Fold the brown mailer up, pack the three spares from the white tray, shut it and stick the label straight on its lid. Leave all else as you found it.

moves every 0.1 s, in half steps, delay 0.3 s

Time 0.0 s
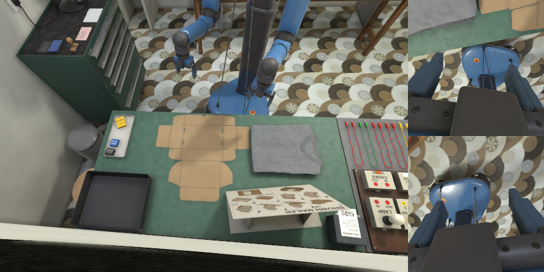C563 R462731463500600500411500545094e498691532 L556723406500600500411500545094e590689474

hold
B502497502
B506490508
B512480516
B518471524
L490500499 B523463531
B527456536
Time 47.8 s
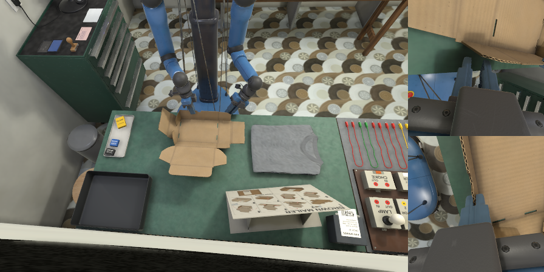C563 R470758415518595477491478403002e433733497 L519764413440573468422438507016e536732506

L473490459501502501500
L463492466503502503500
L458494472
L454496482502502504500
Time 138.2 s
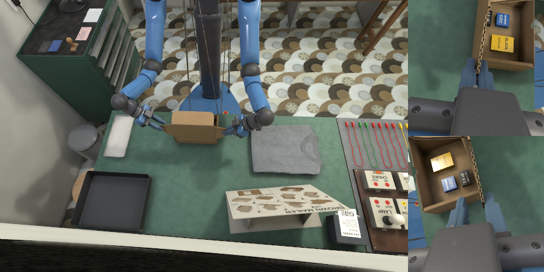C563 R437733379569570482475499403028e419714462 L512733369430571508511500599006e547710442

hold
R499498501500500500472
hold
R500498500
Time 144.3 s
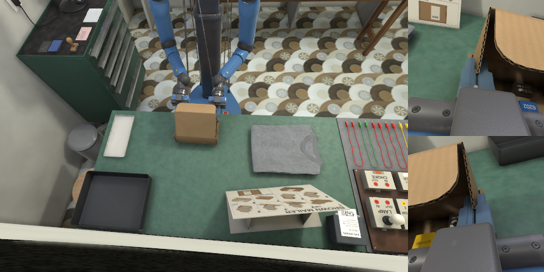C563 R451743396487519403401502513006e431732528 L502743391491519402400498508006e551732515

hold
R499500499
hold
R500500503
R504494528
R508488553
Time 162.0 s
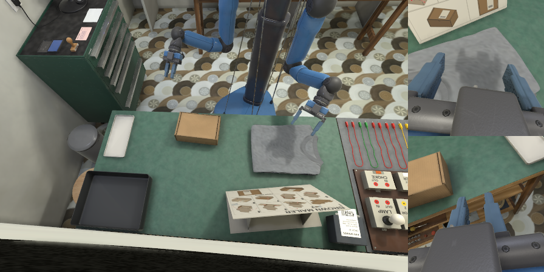C563 R441725454472553420406500533026e525733521 L603726364446553434423500563090e616733470

B498518489
B498511492
L497498503500500500500 B499505496
hold
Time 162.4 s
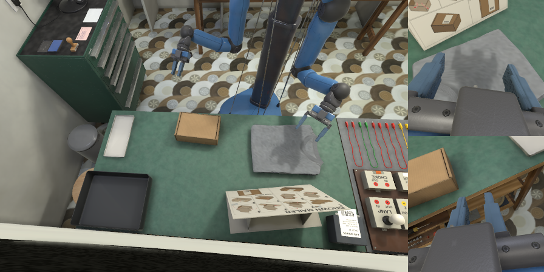C563 R449725456468553422407500538026e535733519 L606726358443553437426500567090e624733464

hold
hold
L501500499
hold
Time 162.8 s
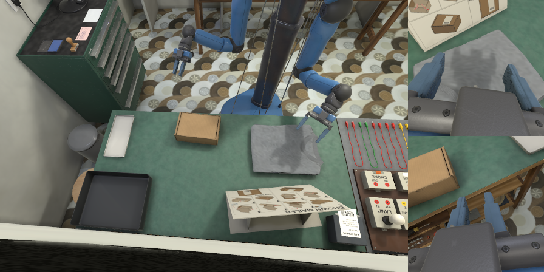C563 R449726457468553422408500538026e537733519 L606726358443553438426500568090e625733463

hold
hold
hold
R500504500 L500504500
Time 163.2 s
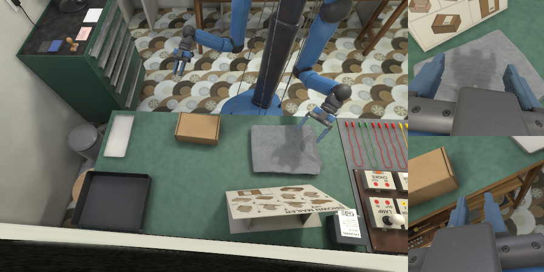C563 R450726457468553422408500538026e537733519 L606726358443553438426500568090e625733463

R500516500e500516500 L500516500e500516500
R500532500e500534500 L500532500e500534500
R500544500e500542500 L500544500e500542500
R500544500e501542501 L500544500e499542501
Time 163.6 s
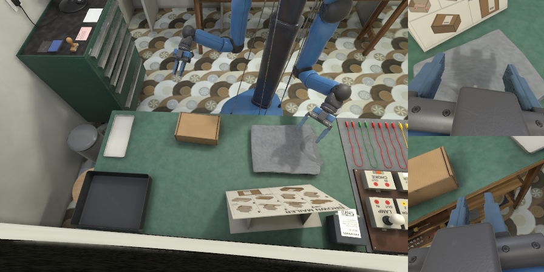C563 R450727457468553422408500538026e537734519 L606728358443553438426500568090e625734463

R500536500e499542499 L500536500e500542497
R500520500e496530499 L500520500e501530496
hold
hold
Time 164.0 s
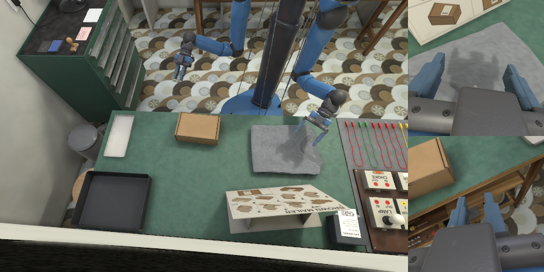C563 R450737457468553422408500538026e537744519 L606737358443553438426500568090e625744463

hold
hold
hold
L519494471508486518460
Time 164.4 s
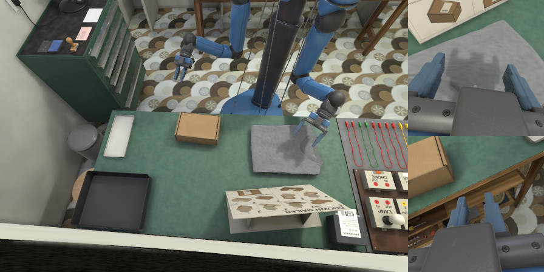C563 R450737457468553422408500538026e537745519 L606738358443553438426500568090e625745463

L539488440514472538460
L547488429516466545460
L547488429519466545500
L547486429519466545460
L545484430516466545462
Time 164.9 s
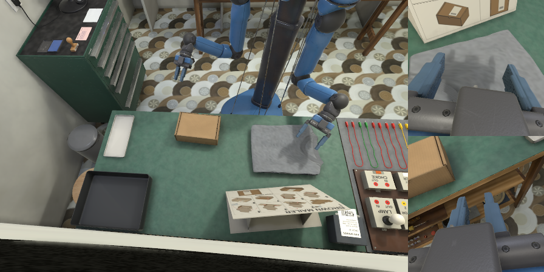C563 R449737457468553422408500538026e537745519 L611736350442547433420482557083e627745456

L544486432516466545500
L545486430517466543500
L545486430517466543500
L545486430517466543500
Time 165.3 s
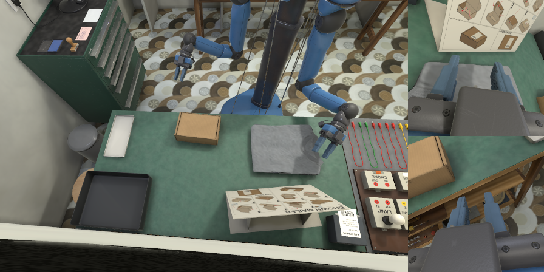C563 R450737457468553422408500538026e537745519 L621733334446537425421447531042e631744446

L545486430517466543500
L545486430517466543500
L545486430517464543500
L545488430517464543500
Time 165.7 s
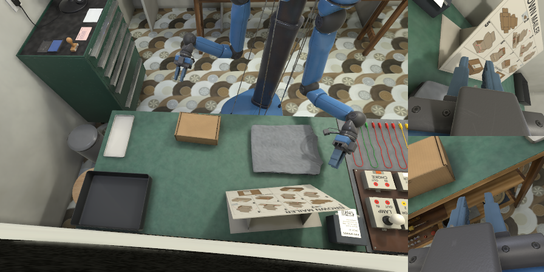C563 R450737457468553422408500538026e537745519 L631730318454531417439421504024e634741436

L544490429514466543500
L540496430513468542500
L529514439507476534500
L518534451500484524500
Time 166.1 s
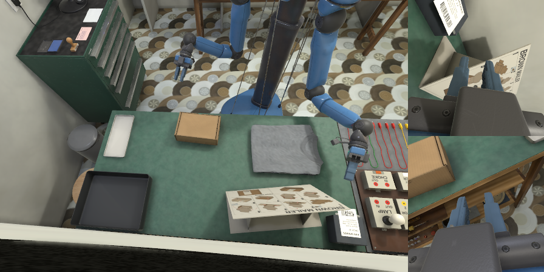C563 R449737457468553422408500538026e537745519 L641728303467529410471406480024e637737426

L506548464493490513500
L498552476489496503500
L494534489
hold
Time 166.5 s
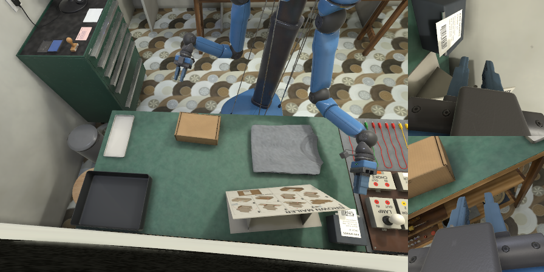C563 R450737457468553422408500538026e537745519 L647732290475525406497403475024e638734420

L499500501
hold
hold
hold
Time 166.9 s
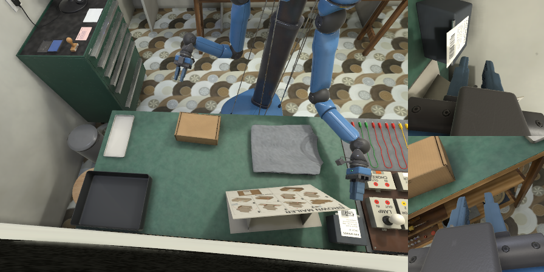C563 R449737457468553422408500538026e537745519 L646738288476521405498402479024e638734420

L497516497492500500500
L494532497485502502500
L493540499485502502500
L496538499485500502500
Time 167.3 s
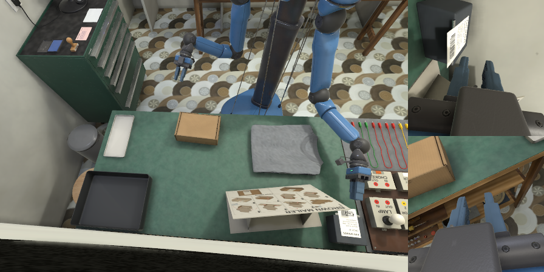C563 R450737457468553422408500538026e537745519 L646739288476518405498402481024e638735420

L496536496485500502500
L494532492485500502500
L494526486489500500500
L495518482492498500500
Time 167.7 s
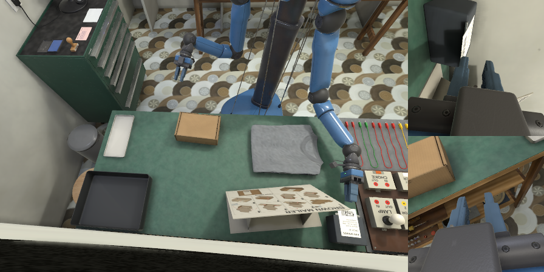C563 R450737457468553422408500538026e537745519 L645748287475507404499400493024e638735420

L495510476
L493504475
L492500476
L493498478
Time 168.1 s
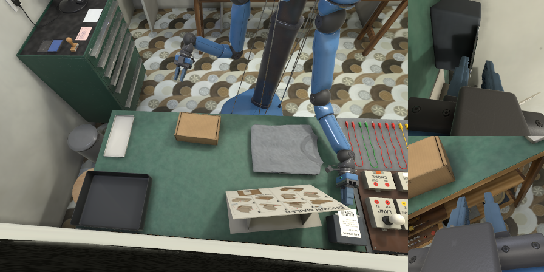C563 R450737457468553422408500538026e537745519 L644752283475500403500400500024e638732415

L497498486
hold
hold
hold
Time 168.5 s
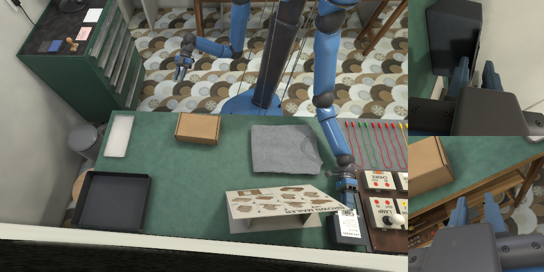C563 R449737457468553422408500538026e537745519 L642752278475500403500400500024e638728409

hold
L500500500
hold
hold
hold
L501500501500502500476
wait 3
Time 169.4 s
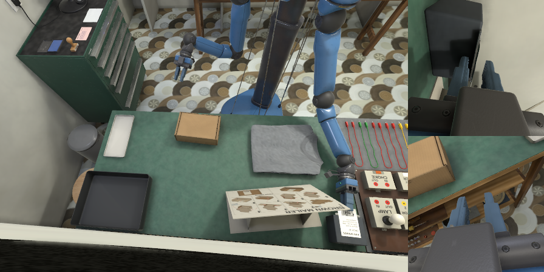C563 R450737457468553422408500538026e537745519 L642752278475500403500400500024e639728409

hold
hold
hold
hold
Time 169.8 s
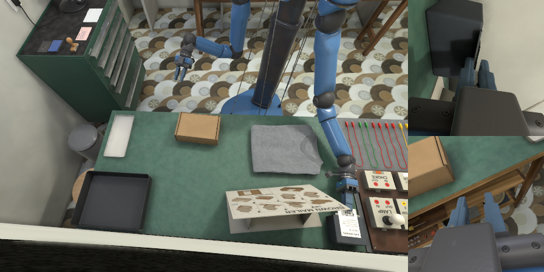C563 R450737457468553422408500538026e537745519 L643752279474500403500400500000e639728409

L500484503503500500500
L502470507507500498500
L502460513510500498500
L505452518511500500500
L508446527511500500500
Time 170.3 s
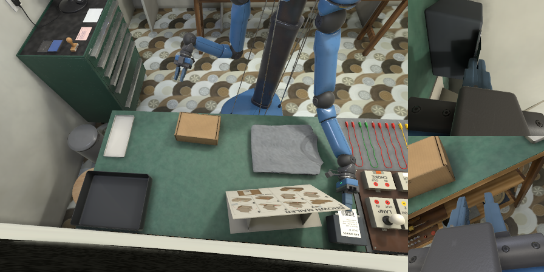C563 R450737457468553422408500538026e537745519 L643749279474503403499400497000e638729411

L510442539511500500500
L516444556511500500500
L521446571511500500500
L523450581510500498500
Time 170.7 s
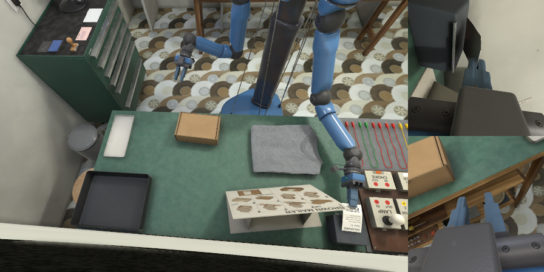C563 R449737457468553422408500538026e537745519 L644738285475511404499401489000e638734419

L523452587508500500500
L523454590506502500500
L524458592503502500500
L526462595
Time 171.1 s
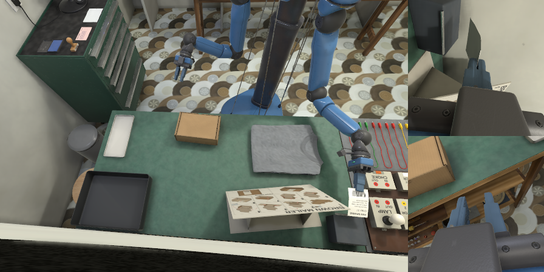C563 R450737457468553422408500538026e537745519 L648728300475518405498402482000e637739430

L525466591
L514478556
L502492518
hold
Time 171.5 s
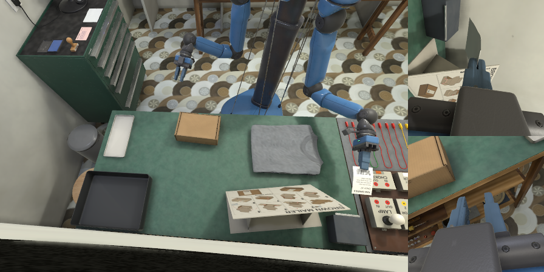C563 R450737457468553422408500538026e537745519 L654719321475520405498402480000e636742441

hold
hold
hold
hold
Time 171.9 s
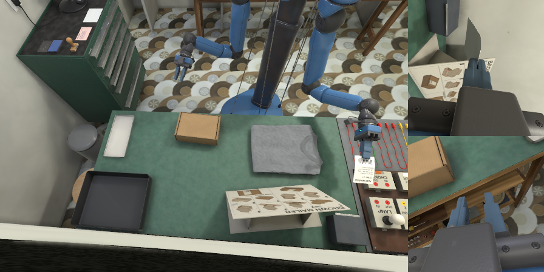C563 R449737457468553422408500538026e537745519 L655717325475520405498402480000e636743443

hold
hold
hold
B500496503
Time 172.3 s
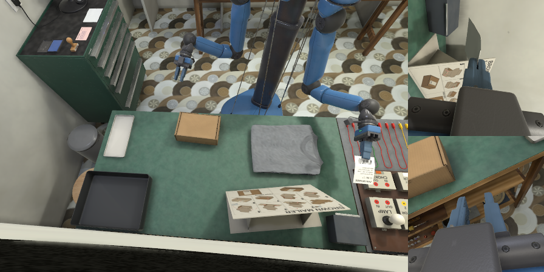C563 R449737457468553422408500538026e537745519 L655717325475520405498402480000e636743443

B501488508
B502479514
B503470519
L493494505 B503463524
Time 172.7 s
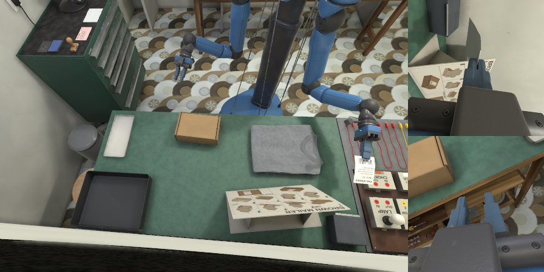C563 R449737456468553421407500537026e534745520 L656717327476520405498402480000e635743444

B504456529
L499498501 B505450533
B506445536
B507441539
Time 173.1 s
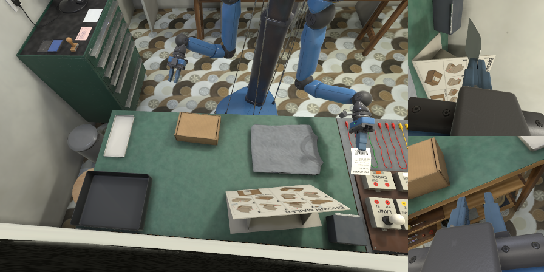C563 R438737454474553419405500531026e520745523 L654717339482520404499402480000e625743455

B507438541
B507436543
B507436543
B507436543
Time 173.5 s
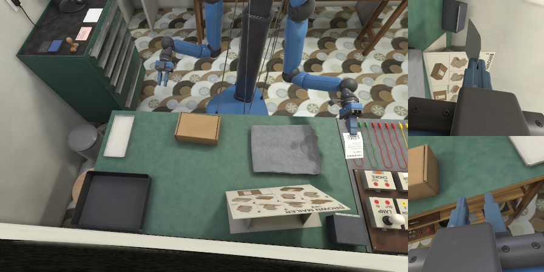C563 R420737446485553417402500517026e495745525 L649717361496520402502402480000e607743470

B507437541
B507440540
B506444537
B505449534
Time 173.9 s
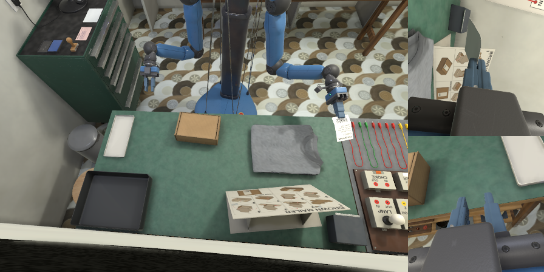C563 R403737436496553415400500505026e467745524 L641717382508520402505402480000e586743484

B504455530
B504462525
B503470520
B502478515
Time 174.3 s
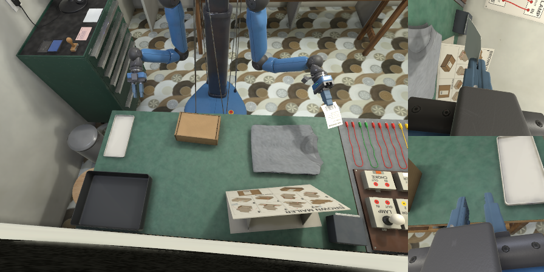C563 R393738428504553415400500495026e445745521 L634716396517520404506402481000e568743494

B501486509
hold
R504498501
hold
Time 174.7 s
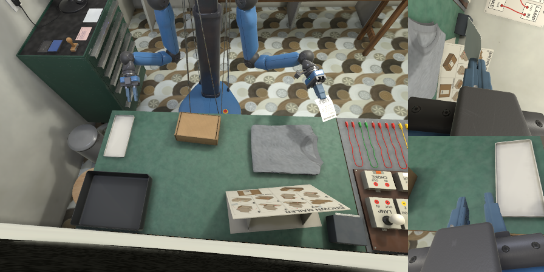C563 R387738423508553416400500491026e436745518 L630716402522520404507402481000e559743497

hold
hold
hold
R499500501500500500482 L453502500503504500500
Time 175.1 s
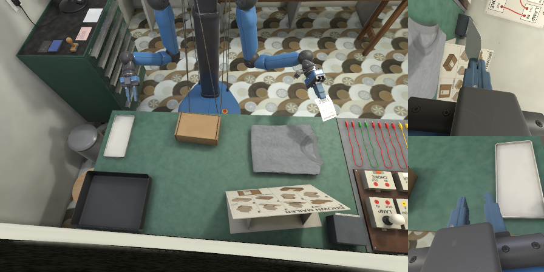C563 R388737423508553416400500491026e436745519 L631717402522520404508402481000e559743497

L411508499507508501500
L394508500510510501500
L391506500510510501500
L392508499510510501500
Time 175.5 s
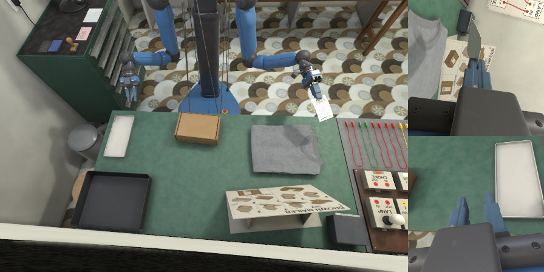C563 R388737423508553416400500491026e436745519 L621718402519523404507403478000e554744499

L394508500510512501500
L394508500510512501500
L394508500507510501500
L394508500507510501500
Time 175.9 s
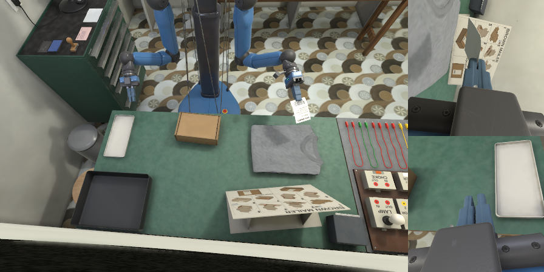C563 R388738423508553416400500491006e436745519 L594720402510531406505405469000e544745506

L394508500510512501500
L395508499510512501500
L395508499509512502500
L397508500504512501500
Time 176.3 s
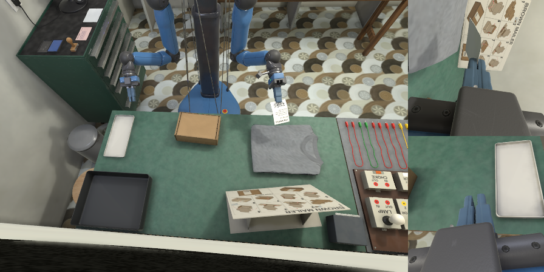C563 R388737423508553416400500491006e436745519 L574721402504537407504407464000e539745514

L402508500501512501500
L405508500499510501500
L409506498496508502500
L412506501496508502500
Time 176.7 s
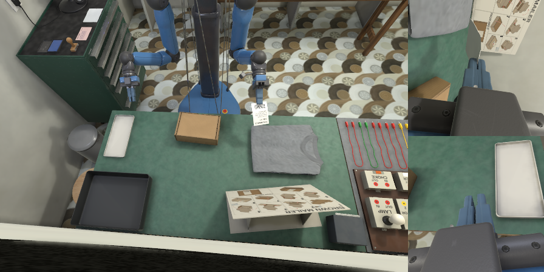C563 R388737423508553416400500491006e436745519 L551723402496540409501409460000e539744520

R507498495500498500500 L414506499497510500500
R536496479506486503500 L414506499496510502500
R568494462513474507500 L414508499494510503500
R583490454514470508500 L414508499494510503500
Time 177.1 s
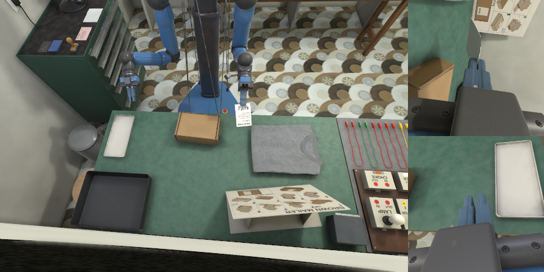C563 R388737423508553416400500490006e436745519 L532725401491538408499408462000e543744523

R586490454513470507500 L414506499494508500500
R587490455513468507500 L414506499494508500500
R586490454514468508500 L412506501494510503500
R584490453514468508500 L412506501494510503500
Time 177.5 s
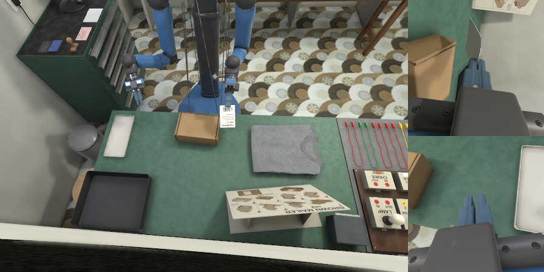C563 R405736414522562424405497470006e430745512 L513726401485534407498406466000e547744521

R586492454514468508500 L414506499494510500500
R586492454513468507500 L414508499494510500500
R586490454513470507500 L416508499493508502500
R585490456514470508500 L424514500493508502500
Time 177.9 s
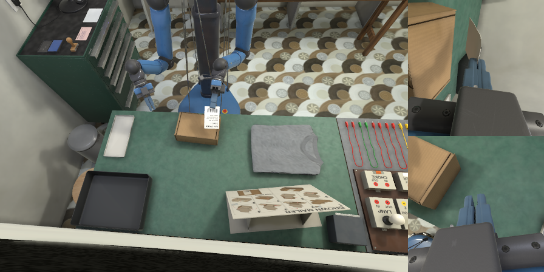C563 R426734402535572440417495445006e426743497 L491728401478529407496404471000e546745515

R585490456514468508500 L434524501493508502500
R583490454513468507500 L460538502492506503500
R578490457512472505500 L485546502492502503500
R550492475507482504500 L497530503
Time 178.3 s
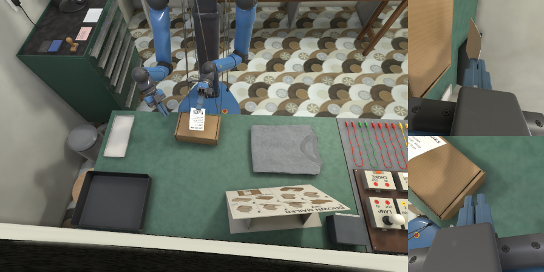C563 R443732394542579456430497429006e428737480 L476731401473525407496403476000e543745510

R518496492
L501500501499502499500
hold
hold
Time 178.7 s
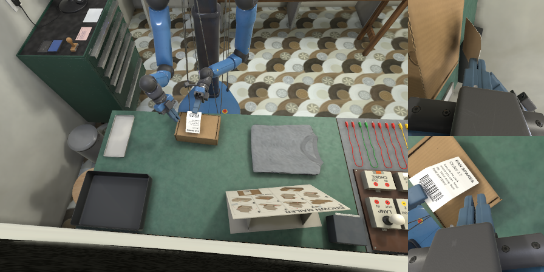C563 R454731387545583467441500419006e431732470 L474737401472521406497402479000e545745511

L500500500
hold
R501498501
L501500499
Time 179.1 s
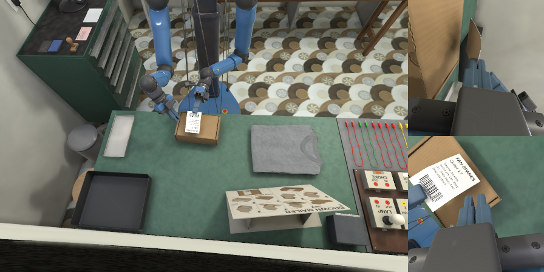C563 R454731388545583467441500420006e431732470 L474738401471520406496402480000e545745512

hold
hold
hold
R517510496 L500510508
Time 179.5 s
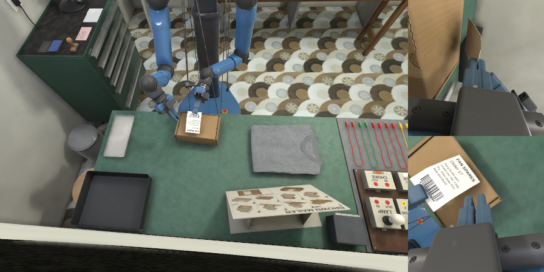C563 R454731388545583466441500420006e431732470 L475738401471520406496402480000e545745512

R532522492 L502520515497500500500
R538526491 L503524514
R538522491 L505524510496502502500
R538522491 L503522506496502502500
R536524490 L500520503496500502500
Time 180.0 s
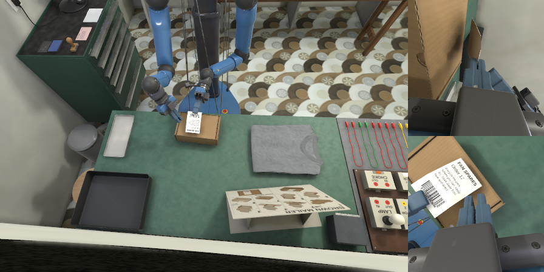C563 R458734386545583467441500420006e434732471 L475741403471519406496402481000e547745514

R534524490 L499520501497500500500
R531524493 L500520500497500500500
R525524493 L501520501497500500500
R521526495 L501518501496500502500
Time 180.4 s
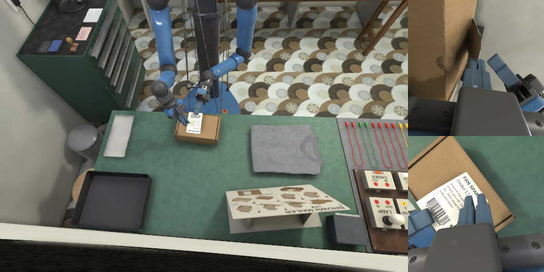C563 R466739384545583467441500420006e437733472 L475745404471516406497401484000e549745515

R513526498 L501512501497500500500
R506526500
R500524500
R500522500
